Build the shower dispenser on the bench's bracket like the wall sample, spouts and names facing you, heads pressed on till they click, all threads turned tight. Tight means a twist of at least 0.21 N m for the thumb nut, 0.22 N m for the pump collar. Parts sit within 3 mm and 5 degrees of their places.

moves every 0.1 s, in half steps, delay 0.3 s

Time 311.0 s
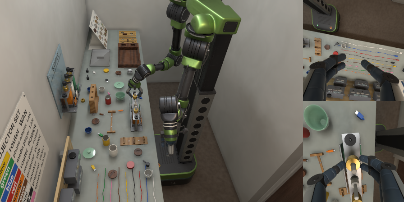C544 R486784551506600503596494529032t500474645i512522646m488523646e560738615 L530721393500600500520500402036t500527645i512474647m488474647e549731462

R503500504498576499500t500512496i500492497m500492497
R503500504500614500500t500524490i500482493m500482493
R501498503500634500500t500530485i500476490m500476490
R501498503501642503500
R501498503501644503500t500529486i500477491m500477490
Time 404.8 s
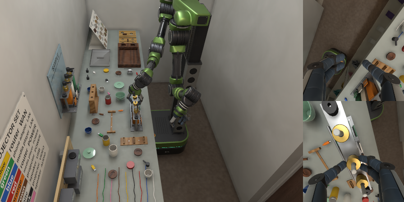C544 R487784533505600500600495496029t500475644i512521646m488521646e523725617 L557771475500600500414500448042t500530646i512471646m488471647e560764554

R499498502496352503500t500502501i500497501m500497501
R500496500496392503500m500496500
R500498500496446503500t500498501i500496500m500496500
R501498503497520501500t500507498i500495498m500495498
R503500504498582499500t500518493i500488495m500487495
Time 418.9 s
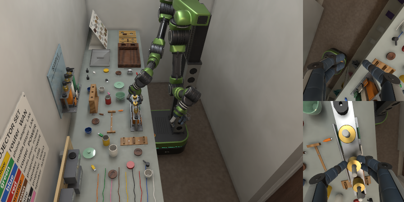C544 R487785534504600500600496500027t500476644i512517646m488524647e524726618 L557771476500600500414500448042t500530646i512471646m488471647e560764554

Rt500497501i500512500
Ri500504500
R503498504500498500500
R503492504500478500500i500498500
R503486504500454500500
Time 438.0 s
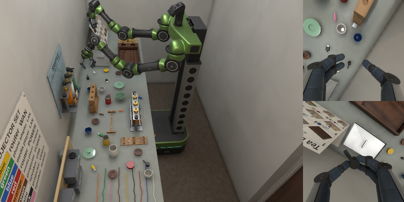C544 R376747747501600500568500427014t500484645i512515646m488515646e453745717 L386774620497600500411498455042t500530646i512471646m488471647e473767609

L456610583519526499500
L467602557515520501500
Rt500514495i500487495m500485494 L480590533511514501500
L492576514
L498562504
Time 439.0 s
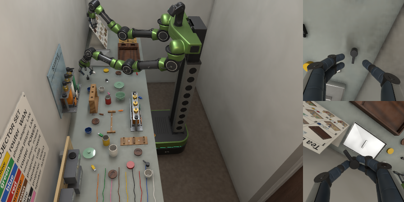C544 R376747747501600500568500427014t500484645i512515646m488515646e453745717 L374810644502599514403506476042t500530646i512471646m488471647e472763613

hold
hold
hold
L506496497
L506496492
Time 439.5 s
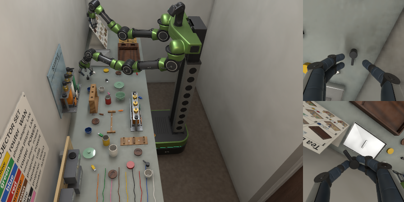C544 R376747747501600500568500427014t500484645i512515645m488515646e453745717 L374811644502599515403506476042t500530646i512471646m488471647e472763613

hold
L506498494
hold
hold
L505508498500498500500
L505520498499496502500
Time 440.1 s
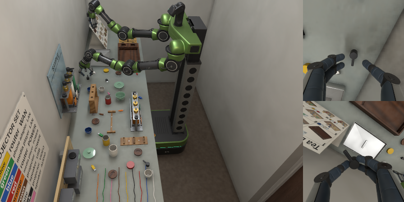C544 R376747747501600500568500427014t500484645i512515645m488515646e453745717 L374811643502599515403506476042t500530646i512471646m488471647e472764612

L505532498
L504538497
L504536497
L504532497
hold
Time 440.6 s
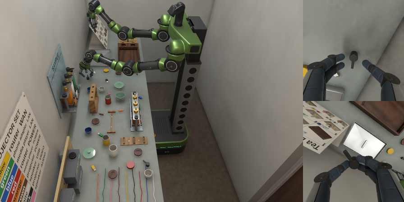C544 R376747747501600500568500427014t500484645i512515645m488515646e453745717 L374816643501599514404505474042t500530646i512471646m488471647e473765612

hold
hold
L505500498t500495500i500504501m500505500
Lt500487500i500511501m500513500
Lt500487500i500512500m500513500
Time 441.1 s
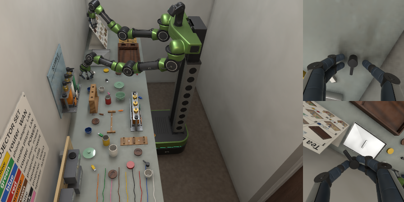C544 R376747747501600500568500427014t500484645i512515645m488515646e453745717 L374819643501599514404505474042t500530646i512471646m488472647e473766612

Lt500492500i500512500m500508500
Lt500491497i500508498m500507498
Lt500481491i500514494m500515494
Lt500476487i500517492m500519491
Lt500479490m500518493
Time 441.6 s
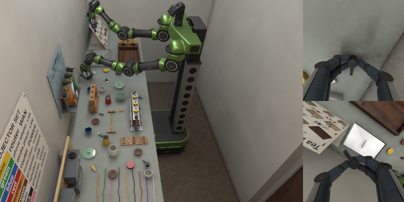C544 R376747747501600500568500427014t500484645i512515645m488515646e453745717 L374819643501599514404505474017t500518646i512483647m488483647e473766612

Lt500479490i500518493m500519492
Lt500477489i500520492m500521491
Lt500476488i500520491m500522490
Li500521491
hold
L504494497t500475487i500522490m500523489
L504474497
L505452498
L513438500
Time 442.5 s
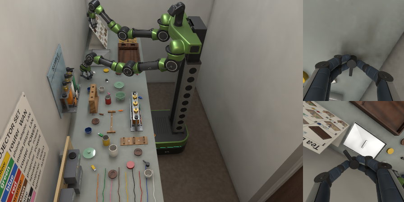C544 R376747747501600500568500427014t500484645i512515645m488515646e453745717 L374819643501599514404505474013t500514644i512484646m488484646e473766612

L527440501
L553456503
Rt500514494i500490496 L580474507
L610498511
L626516511501500498500
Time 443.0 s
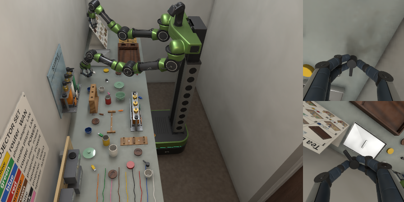C544 R376747747501600500568499427014t500484645i512515645m488515646e453745717 L376811644501599514404505474013t500514644i512484646m488484646e475769612

L617524510
Rt500515494i500489496m500486494 L594522507
L559514504
L533508502
hold
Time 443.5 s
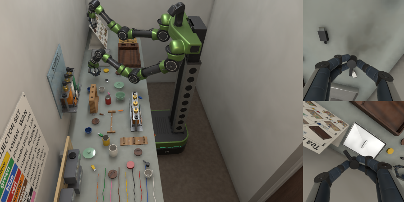C544 R376747747501600500568499427014t500484645i512515645m488515646e453745717 L397811646501599515404505474013t500514644i512484646m488484646e489789612

hold
hold
hold
R504496497
R504490497e500492500 L501492498e497490501
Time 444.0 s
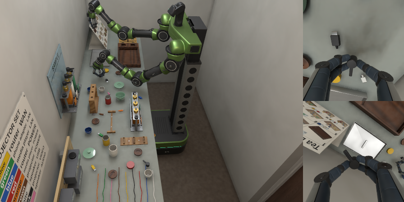C544 R376747747501600500568500427014t500484645i512515646m488515646e453745717 L402813646502599515404506474013t500514644i512484646m488484646e492792612

R504482497e500482500 L501484498e497482501
R503472499e500472500 L501472498e497472501
R504462497e500462500 L504462497e498462499
R504452497e500452500 L504452497e497452501
R504442497e500444500 L504444497e497444501
R504434497e497436501 L503436499e495438502
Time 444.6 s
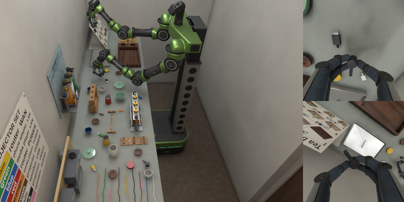C544 R376743747501600500568500427014t500484645i512515646m488515646e453741717 L402809646502599515404505474013t500514644i512484646m488484646e491788612

R504432497e497432501 L501432498e495436502
R503432499e497434501 L501432498t500476488i500523489m500524489e495436502
R503436499e500438500 L503436499e496440500
R503442499e500442500 L504444497e497442501
R504444497e500444500 L504444497e498442499
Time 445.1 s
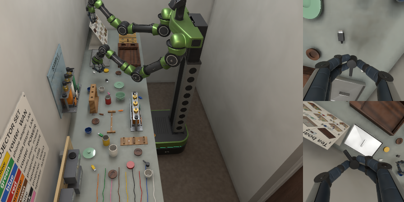C544 R376731747501600500568500427014t500484645i512515646m488515646e453730717 L402798646502599515404505474013t500514644i512484646m488485646e491777612

R504442497e500442500 L504444497e498440499
R504440497e500440500 L503440499e497438501
R504440497e500440500 L503442499e497440501
R504442497e500442500 L503444499e497442501
R504444497e500444500 L502444496e497442501
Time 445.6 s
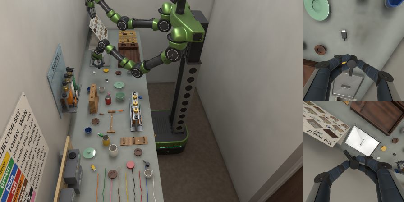C544 R376719747500600500568500427014t500484645i512515646m488515646e453719717 L402785646502599515404505474013t500515644i512484646m488485646e491766612

R504440497e500440500 L502442496e497440501
R504440497e500440500 L502442496e497440501
R504440497e500440500 L503442499e497440501
R504444497e500442500 L503444499e497442501
R504444497e500442500 L503444499e497442501
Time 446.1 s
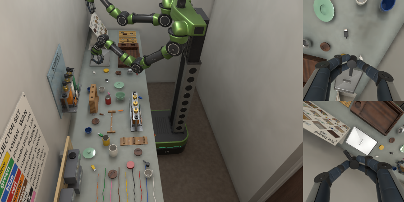C544 R376709747501600500568500427014t500484645i512515646m488515646e453708717 L402776646502599515404506474013t500515644i512484646m488485646e491755612

R504444497e500444500 L504444497e497442501
R504442497e500440500 L504442497e497440501
R504438497e500438500 L504438497e497438501
R504440497e500438500 L504440497e497438501
R504440497e500438500 L504440497e497438501
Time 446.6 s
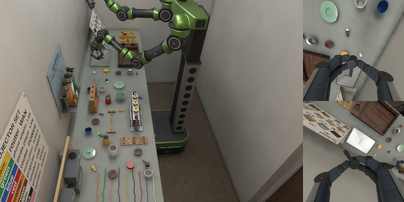C544 R376698747501600500568500427014t500484645i512515646m488515646e453697717 L402765646502599515404506474013t500515644i512484646m488485646e491744612

R504440497e500438500 L504442497e497438501
R504440497e500438500 L501442498e497438501
R504438497e500438500 L501440498e496438500
R504440497e500440500 L501440498e496440500
R504442497e500442500 L504442497e497442501
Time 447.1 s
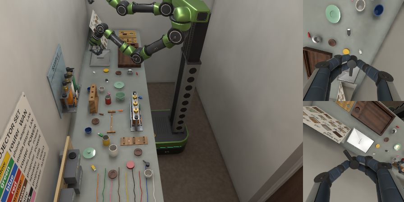C544 R376687747501600500568500427014t500484645i512515646m488515646e453685717 L402753646502599515404505474013t500515644i512484646m488485646e491733612

R504444497e500442500 L504444497e497442501
R504444497e500442500 L504444497e497442501
R504444497e500442500 L504444497e497442501
R504442497e500442500 L504444497e497442501
R504446497e500444500 L504446497e497442501
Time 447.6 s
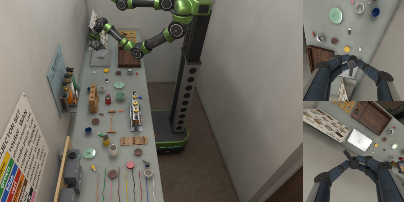C544 R376676747501600500568500427014t500484645i512515646m488515646e453674717 L402742646502599515404505474013t500515644i512484646m488485646e491722612

R505450496e500448500 L504452497e500444500
R505460496e501456498 L503462499e500450500
R504470497 L503472499e500462500
R504482497 L503482499
hold
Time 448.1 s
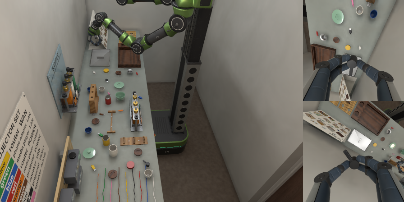C544 R376666747500600500568500427014t500484645i512515646m488515646e453665717 L402733646502599515404506474013t500515644i512484646m488485646e491712612

hold
L502494496t500476489i500523489m500524488
hold
hold
hold
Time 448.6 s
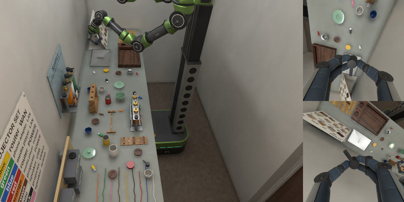C544 R375665747501600500568499427014t500484645i512515646m488515646e453663717 L402731646502599515404506474013t500515644i512484646m488485646e492709612

hold
B500502500
Lt500476489i500522490m500522490 B500506500
R505496496 B500512500
B500518500
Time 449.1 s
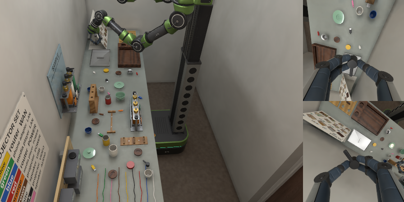C544 R376665747501600500568499427014t500484645i512515646m488515646e453663717 L402731646502599515404506474013t500515644i512485646m488485646e492709611

B500524500
B500529500
B500535500
B500540500
B500544500
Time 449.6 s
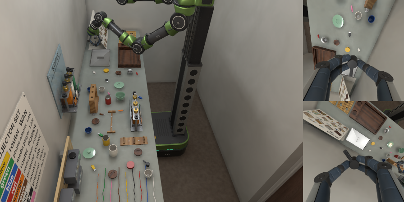C544 R377664736501600500568499427014t500484645i512515646m488515646e454663706 L403731636502599515404505474013t500515644i512485646m488485646e493710601

B500548500
B500553500
B500558500
B499561500
B499564500
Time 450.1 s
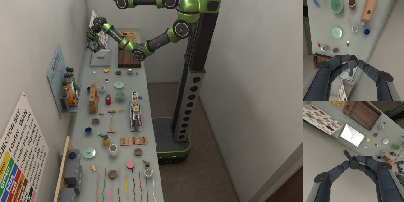C544 R379665712501600500568499427014t500484645i512515646m488515646e457663682 L406731611502599515404506474013t500515644i512485646m488485646e495709576

B500567501
B500569501
B500571500
B500573500
B500574500
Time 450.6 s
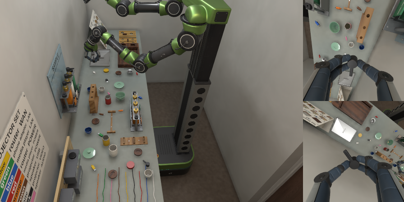C544 R383664677501600500568500427014t500484645i512515646m488515646e461663647 L410731576502599515404506474013t500515644i512485646m488485646e499709541

B500574500
B500574500
B499574500
B499574500
B500573500
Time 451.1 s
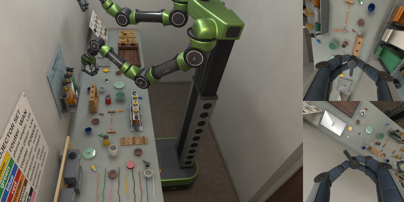C544 R388664633501600500568500427014t500484645i512515646m488515646e465663608 L414731532502599515404506474013t500515644i512485646m488485646e504709502

B500571500
B500568500
B500566501
B500563501
B500560500
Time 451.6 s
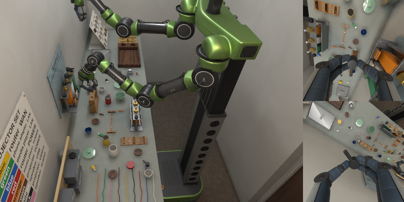C544 R392664598501600500568500427014t500484645i512515646m488515646e470663569 L418731498502599515404506474013t500515644i512485646m488485646e508709464

B500556500
B500552500
B499548500
B500543500
B500538500
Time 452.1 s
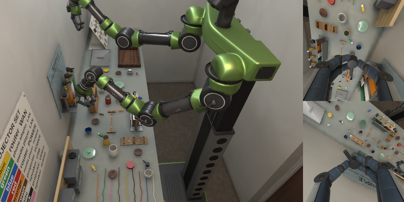C544 R395664567501600500568500427014t500484645i512515646m488515646e473663538 L422731466502599515404506474013t500515644i512485646m488485646e511709432

B500533500
B500528500
B500522500
B500516500
B500510500
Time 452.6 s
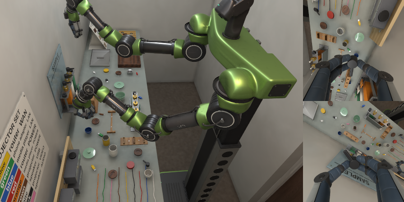C544 R397664547501600500568500427014t500484645i512515646m488515646e475663518 L424731446502599515404506474013t500515644i512485646m488485646e514709412

B500505500
hold
hold
hold
hold
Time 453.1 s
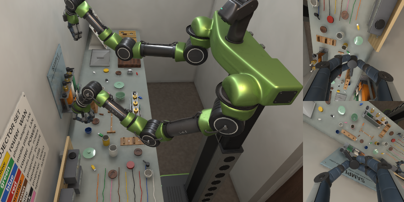C544 R398664542501600500568500427014t500484645i512515646m488515646e476663513 L424731441502599515404506474013t500515644i512485646m488485646e514709407

hold
L510510510500488500500
L519522528501472498500
R504498500 L526534548502452496500
L531538557505434496500
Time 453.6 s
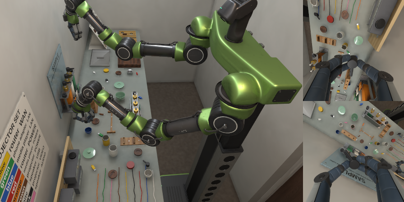C544 R398664542501600500568500427014t500484645i512515646m488515646e476663513 L425731442501599515404506471013t500515644i512485646m488485646e514709407

L531542557505422496500
L531544557507416495500
L530546554507412495500
L529546556510412494500
L530548559512412495500
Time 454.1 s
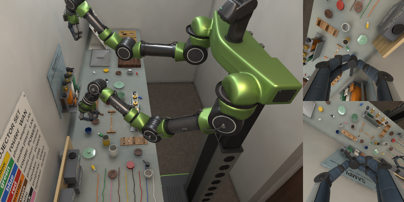C544 R398664543501600500568499427014t500484645i512515646m488515646e476663513 L430740454497598518428511432013t500515645i512485646m488485646e517709414

L529550561514412494500
L531552562517412493500
L531554564517412493500
L534552564518412492500
L537550563519412490500
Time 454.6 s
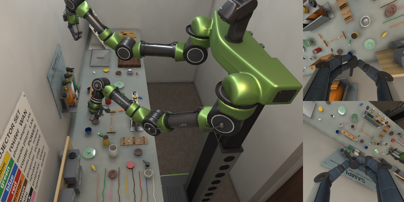C544 R398664543501600500568500427014t500484645i512515646m488515646e476663513 L435750466489597523479521404013t500515645i512485646m488485646e517705421

L538546561522412489500
L540542557521412486500
L542536557520412484500
L546530554519414481500
L548524550518414478500
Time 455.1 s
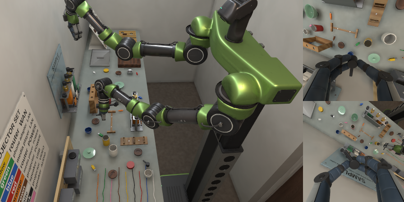C544 R398664543501600500568500427014t500484645i512515646m488515646e476663513 L442760479480594527538533413013t500515645i512485646m488485646e516699427

L550520547517414477500
L552516546514414474500
L554512543512414473500
L557506542511416472500
L556502539508416472500
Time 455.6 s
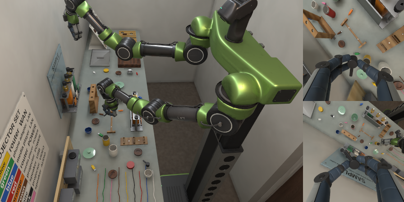C544 R398664543501600500568500427014t500484645i512515646m488515646e476663513 L449765489478594526580532449013t500515645i512485646m488485646e516696430

L556498539504416471500
L557498537503414470500t500477489i500521490m500521491
L559494538501414469500
L560492536498414470500
L559492534495416470500
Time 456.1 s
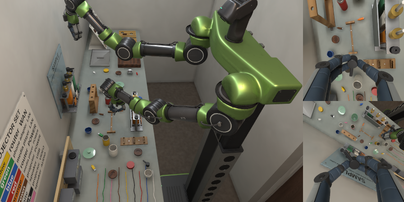C544 R398664543501600500568500427014t500484645i512515646m488515646e476663513 L460766497484597519599516503013t500516645i512485646m488485646e518698431

L559490534493416471500
L558488536492414473500
L558488536490414476500
L558486536489414478500
L558488536487414482500
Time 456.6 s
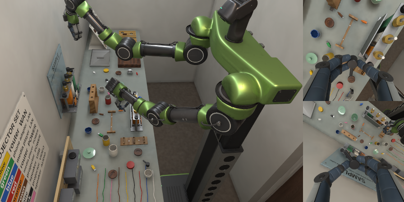C544 R398664543501600500568500427014t500484645i512515646m488515646e476662513 L471765505495600508582499557013t500516645i512485646m488485646e523703431

L557486537486414484500
L557488537484412487500
L554494535483414489500
L550502534484418492500
L540516528485430494500
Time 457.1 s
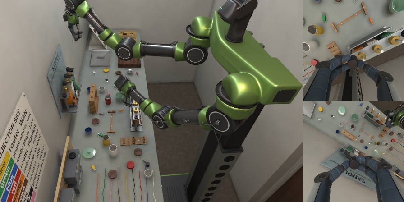C544 R398664543501600500568500427014t500484645i512515646m488515646e476662513 L481762512505600499536499593013t500516645i512485646m488485646e531709432

L530528520488444496500
L519540510492464498500
L510542503
L505534498
Rt500516493i500490497 L504522497
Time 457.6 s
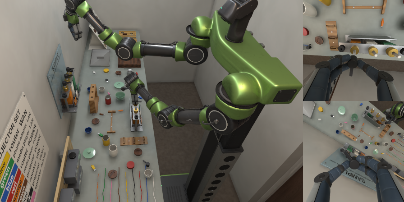C544 R398664543501600500568500427014t500484645i512515646m488515646e476662513 L489766517512599493492508599013t500516645i512485646m488485646e536710435

L504512497
L504504497502500501500
hold
hold
hold
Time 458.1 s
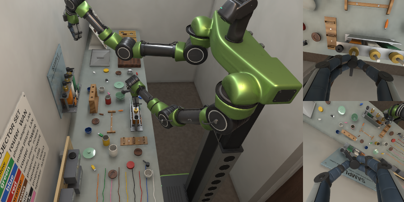C544 R398664542501600500568500427014t500485645i512516646m488515646e476662513 L489771517512599492488509599013t500516645i512485646m488485646e537711435

hold
L503508495502500501500
L502518492504498502500
L502524492
L503524495504500502500
L504524497
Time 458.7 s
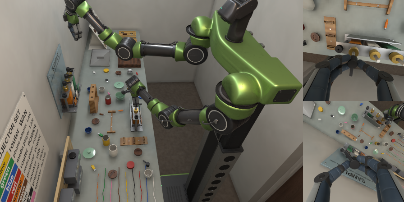C544 R398664543501600500568499427014t500485645i512516646m488515646e476662513 L489772517512599494488508599013t500516645i512485646m488485646e537711434

L504526497
L505524496
hold
Rt500515494i500488496m500485494
Lt500476489m500522490
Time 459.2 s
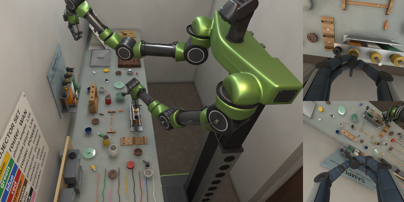C544 R398664542500600500568500427014t500485645i512516646m488515646e476662513 L489776517511599495488506599013t500515644i512485645m488485646e537712433

hold
hold
L503506495
L503498495
L504496497
L504494497
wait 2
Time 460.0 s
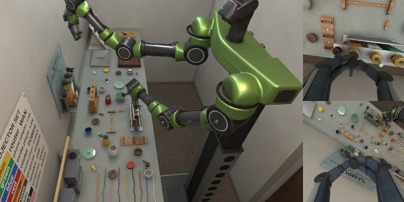C544 R398664543501600500568500427014t500485645i512516646m488515646e476662513 L489776517511599495488506599013t500515644i512485645m488485646e538712433

hold
hold
hold
hold
L502498496t500488495i500510496m500511496
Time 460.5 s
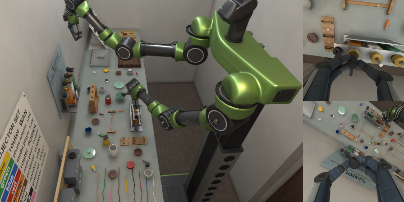C544 R398664542501600500568500427014t500485645i512516646m488515646e476662513 L489775517511599495488506599013t500516645i512486645m488486646e538712433

L502496496t500501500i500501500m500501500
L502476496t500501500i500499500m500499500
L503454495t500502500i500498500m500497500
L501434489500496500500t500502500i500497500m500496500
L502430476499494502500t500507500i500492500m500492500
L499438452499488502500t500508500i500491500m500491500
L495446425499484502500t500507500
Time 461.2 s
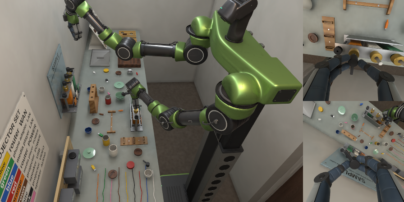C544 R398664543501600500568499427014t500485645i512516646m488515646e476662513 L489771517511599495488506599019t500519645i512483646m488483646e538713433

L490454391498480504500
R506500497 L485458363498474504500
R520516497500504500500 L484462344498472504500
R538538500500508500500 L482464334498468504500i500499500
R564568507501520503500 L482468330497468505500
